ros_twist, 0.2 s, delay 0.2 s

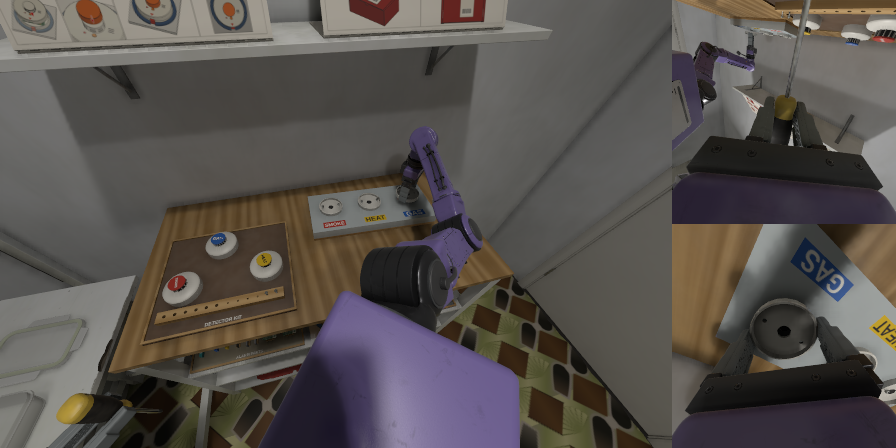R 146 -780 77, 0 0 -100, 12 99 0, 86. L 396 81 194, 0 -100 -6, 100 0 0, 28. Base. Head -62 49. Camera 86 -69 647, 30 -58 -76, -89 -46 0

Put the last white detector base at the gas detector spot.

right_twist: {linear: {x: -0.002, y: 0.001, z: -0.023}, angular: {x: 0.00, y: 0.00, z: 0.00}}
right_gripper: {position: 0.076}
left_twist: {linear: {x: 0.000, y: 0.000, z: 0.000}, angular: {x: 0.00, y: 0.00, z: 0.00}}
left_gripper: {position: 0.000}
cmd_vel: {linear: {x: 0.000, y: 0.000}, angular: {z: 0.00}}
head: {pan: 0.00, tilt: 0.00}
